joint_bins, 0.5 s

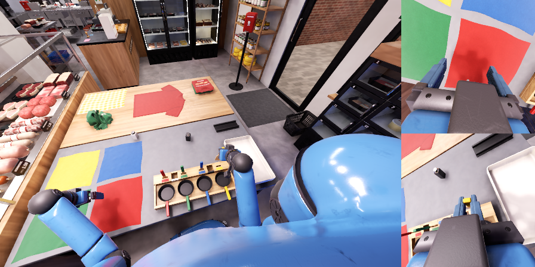R joints 14 -20 144 5 -78 8, 429 -283 204, 72 -9 -69, -28 -95 -17, 15. L joints 32 6 114 8 -107 -29, 451 412 118, 26 0 -97, 0 -100 0, 94. Torso joints 699. Base. Camera 102 -28 820, 60 -23 -77, -36 -93 0

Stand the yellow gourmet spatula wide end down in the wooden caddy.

117 107 122 119 155 97 0 128 128 128 128 128 128 255 128 128 128 128
